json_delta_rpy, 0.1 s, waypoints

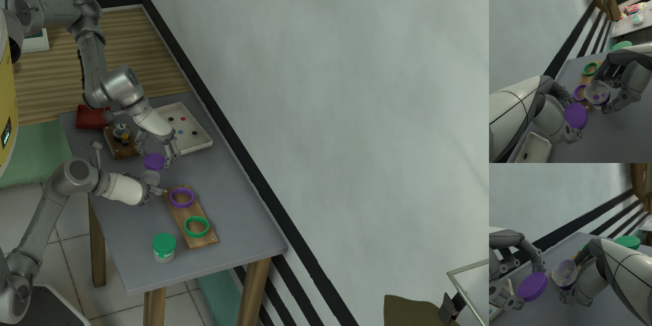R 435 122 869, 43 67 -60, 84 -54 0, 31, tips 13 17 134, 16 79 135, 7 48 69, -11 46 61. L 445 196 896, 0 0 -100, -92 39 0, 51, tips 13 -15 134, 25 -83 136, 7 -82 135, -11 -46 61. Camera 454 -1177 2162, 12 73 -67, 99 -6 12

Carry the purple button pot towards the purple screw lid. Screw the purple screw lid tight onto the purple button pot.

{"right": {"position": {"x": -17.4, "y": 3.9, "z": -24.4}, "rotation": {"roll": -0.3, "pitch": -0.1, "yaw": -1.3}, "grip": 0.15, "thumb": {"thumb_x": 0.5, "thumb_y": 8.9, "thumb_z": -1.1}, "index": {"index_x": 1.2, "index_y": -8.4, "index_z": -1.1}, "middle": {"middle_x": 0.0, "middle_y": -0.8, "middle_z": -0.5}, "ring": {"ring_x": 0.0, "ring_y": 0.2, "ring_z": -0.4}}, "left": {"position": {"x": 8.1, "y": -15.8, "z": 3.3}, "rotation": {"roll": -0.2, "pitch": -0.2, "yaw": 4.5}, "grip": 0.34, "thumb": {"thumb_x": 1.0, "thumb_y": -9.0, "thumb_z": -0.7}, "index": {"index_x": -0.7, "index_y": 4.3, "index_z": -0.4}, "middle": {"middle_x": 0.0, "middle_y": 4.8, "middle_z": -1.1}, "ring": {"ring_x": 0.1, "ring_y": 1.2, "ring_z": 0.5}}}
